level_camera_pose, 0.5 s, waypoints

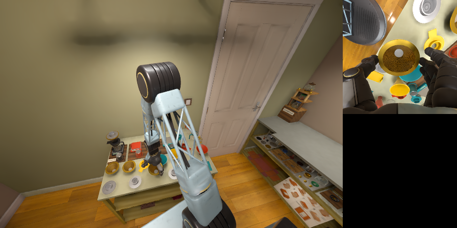R -125 847 486, -1 100 1, -71 -1 70, 107, tips 0 -68 176, 30 72 179, 0 62 179, -30 72 178. Base. Camera 1000, 0 58 82, 100 0 0
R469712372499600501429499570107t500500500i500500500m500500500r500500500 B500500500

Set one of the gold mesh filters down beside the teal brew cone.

R466731370499600501427498568092t500503500m500496500
